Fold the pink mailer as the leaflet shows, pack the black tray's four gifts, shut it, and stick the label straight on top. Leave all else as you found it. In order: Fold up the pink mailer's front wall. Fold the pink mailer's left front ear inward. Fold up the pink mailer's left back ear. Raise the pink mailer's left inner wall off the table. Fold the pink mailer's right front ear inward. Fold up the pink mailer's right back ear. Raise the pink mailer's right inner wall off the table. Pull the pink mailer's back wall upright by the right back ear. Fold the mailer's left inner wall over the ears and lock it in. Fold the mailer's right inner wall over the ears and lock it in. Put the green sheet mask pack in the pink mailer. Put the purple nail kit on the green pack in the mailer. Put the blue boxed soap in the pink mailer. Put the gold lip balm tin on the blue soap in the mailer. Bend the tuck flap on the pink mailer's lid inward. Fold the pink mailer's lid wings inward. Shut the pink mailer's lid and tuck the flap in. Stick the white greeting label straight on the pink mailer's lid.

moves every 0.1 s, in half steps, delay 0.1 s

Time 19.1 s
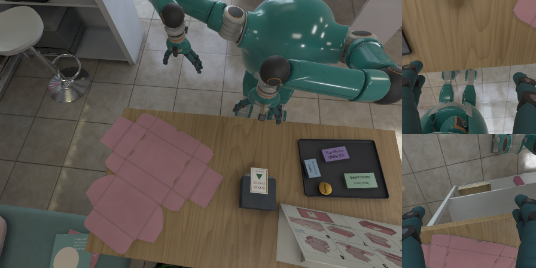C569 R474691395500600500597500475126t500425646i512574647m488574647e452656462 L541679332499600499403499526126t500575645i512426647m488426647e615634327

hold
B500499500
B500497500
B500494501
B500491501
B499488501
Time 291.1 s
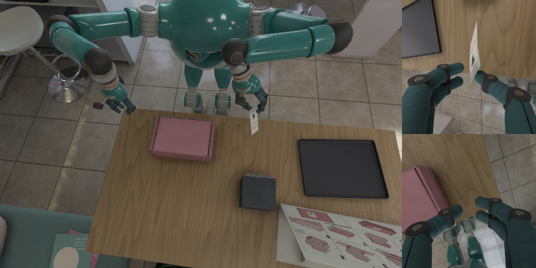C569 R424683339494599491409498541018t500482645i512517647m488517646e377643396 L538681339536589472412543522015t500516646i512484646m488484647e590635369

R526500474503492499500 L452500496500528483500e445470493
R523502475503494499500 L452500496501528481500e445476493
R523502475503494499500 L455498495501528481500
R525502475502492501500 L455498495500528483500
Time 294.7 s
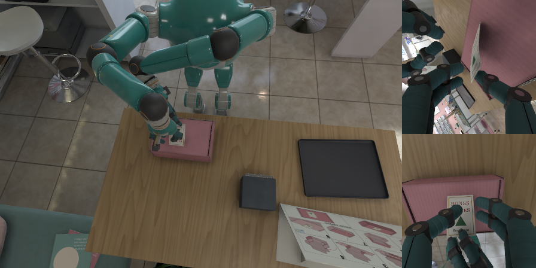C569 R464691314497600501401497512018t500482645i512517647m488517646e416646367 L469693331548556433494579561016t500517646i512484646m488484647e512639370

R513538511 L502516507496502500500t500499499
R506540511 L501516509496500500500
R503540510 L501516509496500500500
R501536509 L502514507496500500500
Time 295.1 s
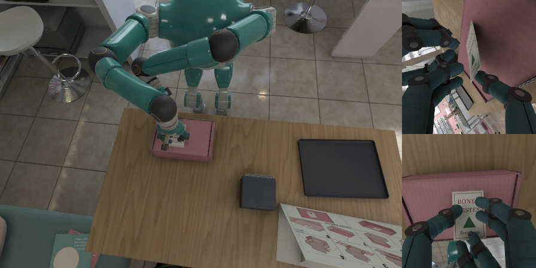C569 R468699317497600501401497512018t500482645i512517647m488517646e415649366 L469697333548555431494580560015t500517645i512484646m488484647e512640370

R500532506e491506501 L502514505
R501528503 L502510505497500501500t500501501
R500524500 L501506503
R500520500 L499502502
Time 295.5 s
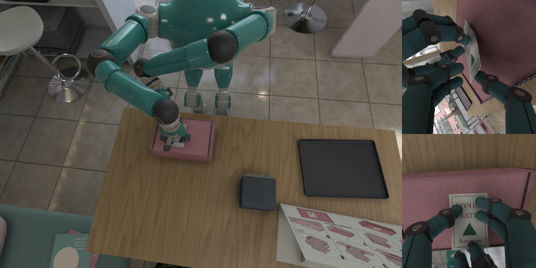C569 R468706319497600501401497513018t500482645i512517647m488517646e413651366 L470700334547553430494582557015t500516645i512484646m488484647e511641370

R498518499
R497518501t500499501
Rt500498501
hold
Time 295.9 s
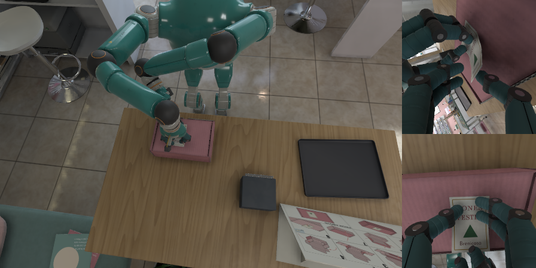C569 R469708319498600500401498512017t500483644i512517646m488517646e412652366 L470700334547553429494582557017t500518646i512484646m488484647e511641370

Rt500498502 Lt500499499
Rm500500501
Rt500497502 L499500502504500500500t500498499
L500500504509500499500
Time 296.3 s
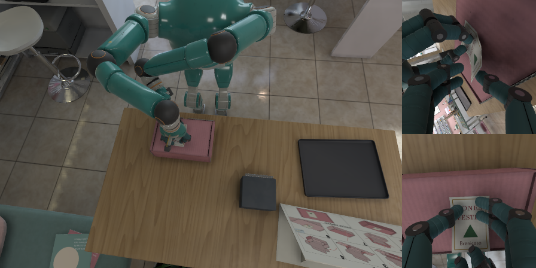C569 R469708319498600500401498512017t500483645i512517646m488518646e412652366 L470700334547553429494582557017t500518646i512484646m488484647e511641370

L500498506512500498500
Rt500496502 L499498508513498499500
L501498509513498499500
L502500507514500497500t500501500
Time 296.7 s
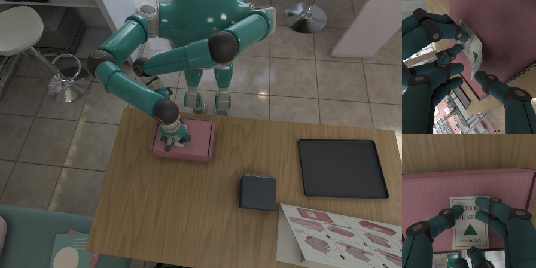C569 R469708319498600500401498512017t500483645i512517647m488517647e412652366 L470700336548558434494577563015t500517645i512484646m488484647e512641369

Rt500495502 L502500507514500497500t500501500e504494501
Rt500495503 L502500507513500499500e502488505
L502500507513500499500
Rt500494503 L502502507512500498500e500490506
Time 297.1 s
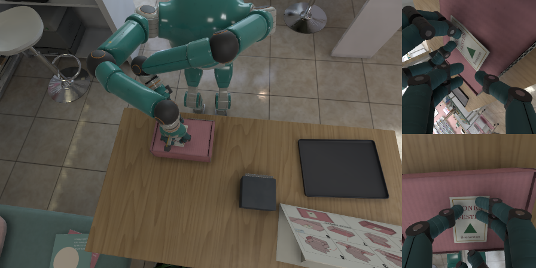C569 R469708319499600500401499513017t500483645i512517647m488517647e412652366 L470700338549563440495570571016t500517645i512484646m488484647e512640370

L500502504
hold
Rt500493502
hold
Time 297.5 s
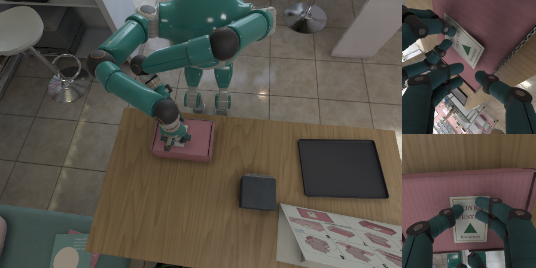C569 R469708319499600500401499513017t500483645i512517647m488517647e412652366 L470700340549566443496567574016t500517645i512484646m488484647e512639370

Rt500492502
Rt500492503
R498518499m500500499 L499502497
hold
hold
Rt500492503
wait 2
R499508502t500491503 L512490509502500501500t500509500i500491500m500491500
R499496504 L526478521504498501500t500517500i500482500m500483500
R500484504m500500501 L549462533506494502500t500524500i500475500m500476500
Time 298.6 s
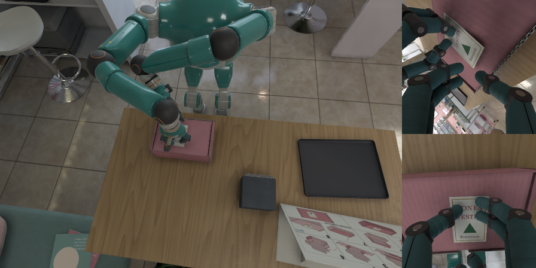C569 R468708319498600500401498513018t500482645i512517647m488517646e412652366 L471699340549566444496566575019t500519645i512483646m488483647e513638370

R503476510 L566456539505490504500t500526500i500473500m500473500
R505482526t500504499 L572464531502480512500t500523500i500476500m500476500
R504496538t500507498 L571476515500472517500
R502510529 L566486501497470518500m500492499
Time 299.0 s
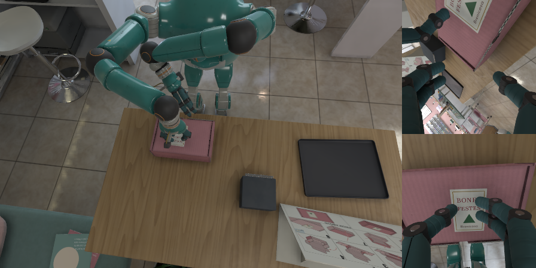C569 R469704322498600501401497512025t500475648i512517647m488517647e412650367 L484691348550570449487564575077t500548646i512454647m488454647e526630369

R502520516 L562492495497470518500e563484493
R502524507 L561496494497468518500
R499522502 L560494496495468517500
R498514499 L558494495495470517500
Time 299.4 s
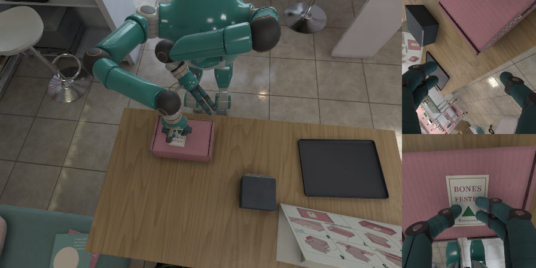C569 R469707326497600501401497512019t500481646i512517647m488517647e409651367 L498689348550576459461562568092t500555646i512446647m488446647e541626366

R498512499 L559494493497470518500
R498504499 L559494493497470518500
R497492501 L559494493495470517500
R497482503 L559494493495470517500e573496512
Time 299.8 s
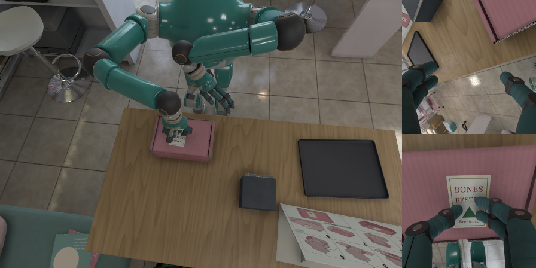C569 R470708326498600501401498512018t500482645i512517647m488517647e409652367 L511688347547582468438557554092t500555646i512446647m488446646e557625366

R499476508 L560494496495470517500e575496517
R504484523 L562492497495470517500
R507496537 L560494496497470518500
R505510532e488492508 L558494495496470520500
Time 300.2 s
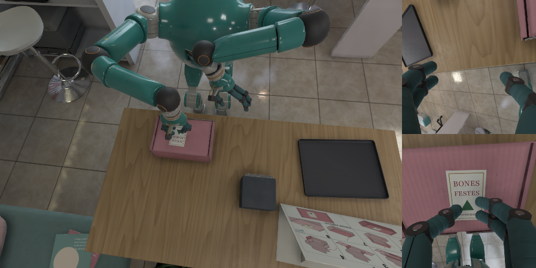C569 R469704329497600501401497513018t500481646i512517647m488517647e408650368 L524687346542587475420548536092t500555646i512446647m488446646e573625369

R502520518 L560494496494470519500
R500522506 L561494494495470517500
R500522500 L561494494495470517500
R500516500 L560494496495470517500
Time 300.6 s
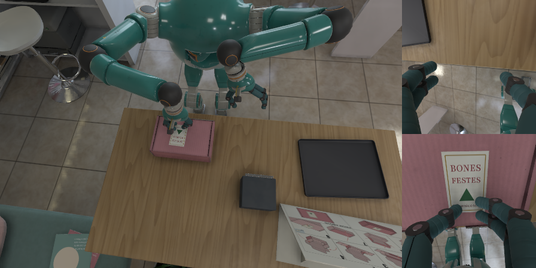C569 R470707333497600501401497513018t500481646i512517647m488517647e407650369 L537685345533592480408536515092t500555646i512446647m488446646e590629374

R500512500 L555494496496472516500
R498512499 L534498496498484510500e537524515
hold
hold
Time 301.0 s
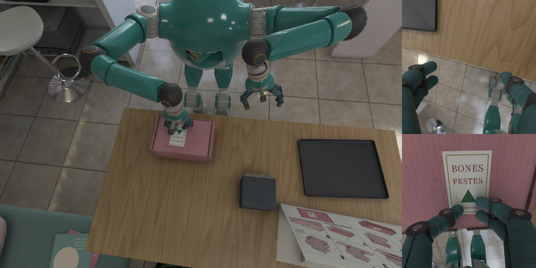C569 R471708333498600500401498513016t500483645i512517647m488517647e406650369 L548684344525595483403525496092t500555646i512446647m488446646e603634380

Rt500497501
R496510500501500503500t500493501i500505500m500504500 L505500498500498500500
R497498501t500483501i500515500m500513500 L525496497499486508500
R497482501t500471500i500525499m500521499 L549494496496474516500
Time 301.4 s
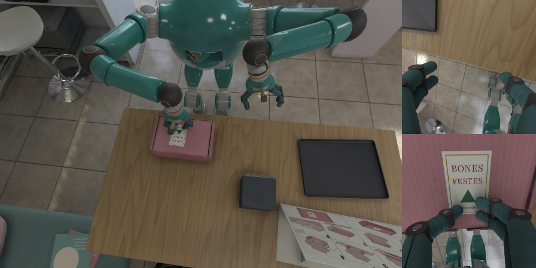C569 R470708333498600500401498512018t500482645i512517646m488517647e406650369 L549684344525595483403525496092t500555646i512446647m488446646e603634380

R495448502t500462498i500526500m500526500 L562494497494470519500
R484422507499504502500t500473499i500525500m500527500 L562496497494470519500
R457432517496510500500t500487500 L560494496497470518500
R429456526495516502500t500498501 L558494495497472518500
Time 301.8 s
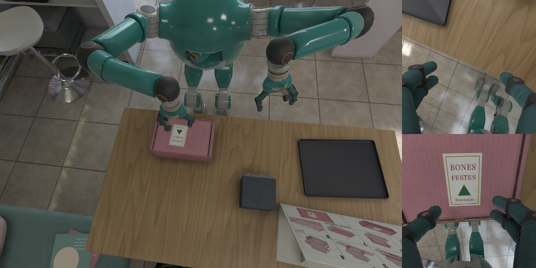C569 R469698334497600501401497514081t500446645i512545647m488544647e406646371 L560683343516598485404511475092t500555645i512446647m488446646e614640389

R415474531495518502500m500504499 L545496496497478514500
R412480532493518502500e428490557 L530496499497484507500
R410482531493518502500t500501500e430492563 L515498500499492504500
R412482532493520502500e434498564
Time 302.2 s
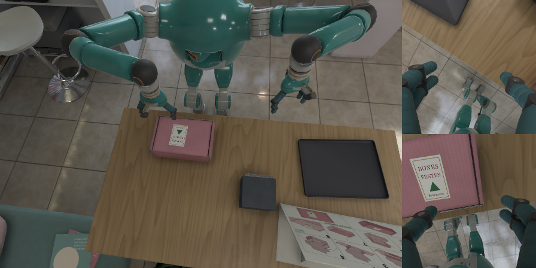C569 R451691340496600496404497526092t500444645i512554647m488554647e391643382 L570682342508599485409501458092t500555646i512446647m488446646e621645397

R412484532495520502500e437504566
R412484532495518502500e444506566
R412484532493518502500e447510569
R412482532493520502500e452510571
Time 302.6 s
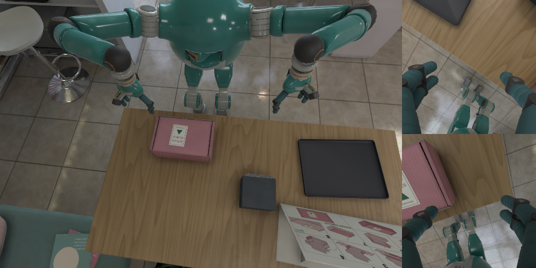C569 R432687347494599491408498540092t500445645i512554647m488554646e377643396 L571682342507599484410500457092t500555645i512446647m488446646e622646397

R412482532493520502500
R417484530495518502500
R432488525495514502500
R455492516497510501500
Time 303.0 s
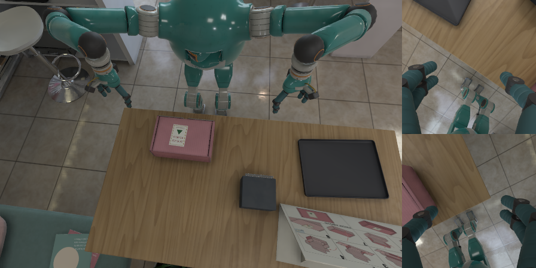C569 R413683354491599487415500553092t500445645i512554647m488554646e367646412 L571682342507599484409500458092t500555646i512446647m488446646e622646397

R477496508
hold
hold
hold
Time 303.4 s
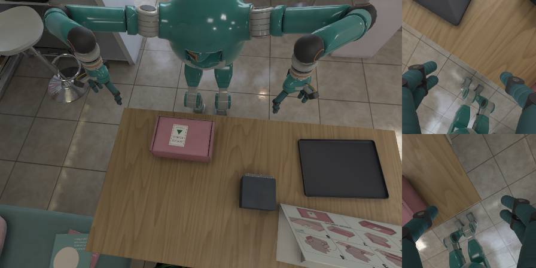C569 R406682356490599486418500557092t500445645i512554647m488554646e365648417 L571682342507599484409500457092t500555645i512446647m488446646e622646397

R500500500
hold
hold
L500498500
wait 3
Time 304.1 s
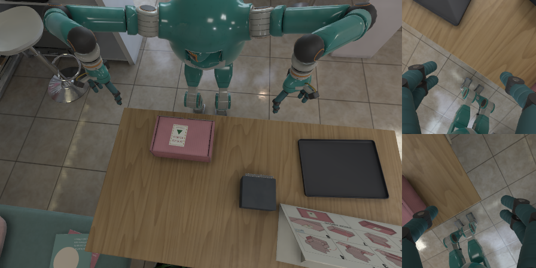C569 R406682356490599486418500557092t500445645i512554647m488554646e365648417 L571682342507599484409500458092t500555646i512446647m488446646e622645397

hold
hold
hold
hold
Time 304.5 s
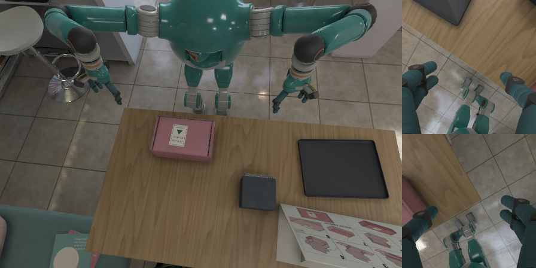C569 R406682356490599486418500557092t500445645i512554647m488554646e365648417 L571682342507599484409500458092t500555646i512446647m488446646e622645397

hold
hold
hold
hold
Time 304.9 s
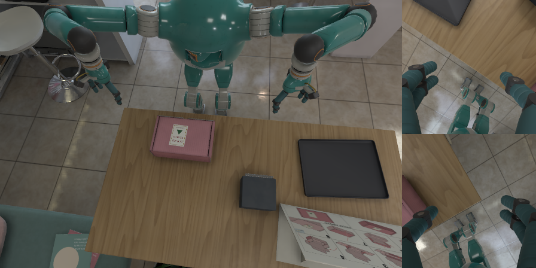C569 R406682356490599486418500557092t500445645i512554647m488554646e365648417 L571682342507599484409500458092t500555645i512446647m488446646e622645397

done
